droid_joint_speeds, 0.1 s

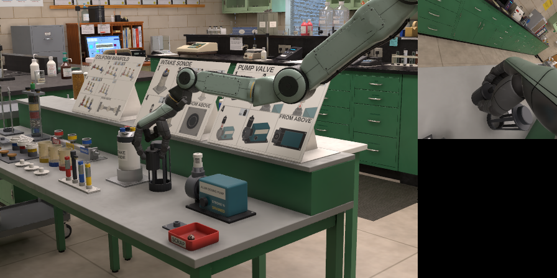R joints -8 44 52 16 -62 -27, 826 168 161, 1 0 -100, 85 52 1, 35, tips 19 29 149, 31 83 150, 8 83 150, -13 51 67. Torso joints 738. Base. Camera -403 1423 578, 61 -76 -21, -78 -62 -2

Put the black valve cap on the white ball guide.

[0.16, 0.02, 0.29, 0.45, -0.57, -0.72, 0.82, 0.000, 0.000, 0.000, 0.000, 0.000, 0.000, 0.000, 0.000, 0.000, 0.000, 0.000, 0.000, -0.001, 0.000, 0.000, 0.00]
